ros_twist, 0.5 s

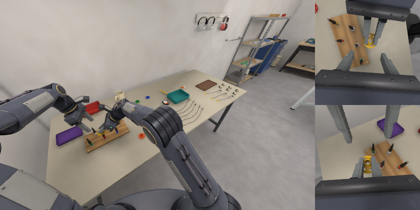R 459 290 190, -10 75 -65, 99 13 -1, 17. L 459 333 240, 4 -25 -97, -99 -17 0, 66. Base. Camera 57 -5 704, 75 -7 -66, -9 -100 0

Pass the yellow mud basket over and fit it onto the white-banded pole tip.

right_twist: {linear: {x: 0.006, y: 0.026, z: 0.010}, angular: {x: 0.00, y: 0.00, z: 0.07}}
right_gripper: {position: 0.000}
left_twist: {linear: {x: 0.003, y: -0.016, z: -0.006}, angular: {x: 0.00, y: 0.00, z: 0.00}}
left_gripper: {position: 0.066}
cmd_vel: {linear: {x: 0.000, y: 0.000}, angular: {z: 0.000}}
